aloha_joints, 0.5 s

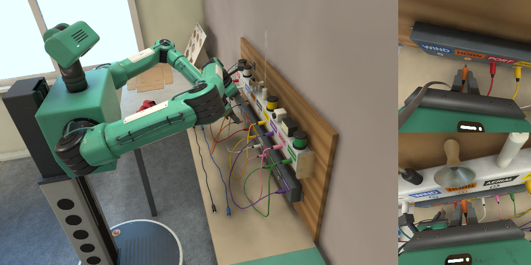R joints 106 6 -101 89 -109 77 -94, 667 84 277, 58 0 -82, 1 -100 0, 13. L joints 94 44 -113 107 50 -58 80, 670 217 106, 57 0 -82, 0 -100 0, 13. Torso joints 631. Base. Camera 374 -1021 913, 7 83 -56, 98 -15 -10
[1.649, 0.771, -1.970, 1.871, 0.873, -1.020, 1.390, 0.11, 1.858, 0.112, -1.768, 1.547, -1.903, 1.336, -1.643, 0.12, 0.631, 0.000, 0.000, 0.000]

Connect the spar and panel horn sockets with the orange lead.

[1.645, 0.759, -1.966, 1.848, 0.882, -1.015, 1.379, 0.00, 1.856, 0.108, -1.770, 1.532, -1.901, 1.341, -1.638, 0.00, 0.631, 0.000, 0.000, 0.000]
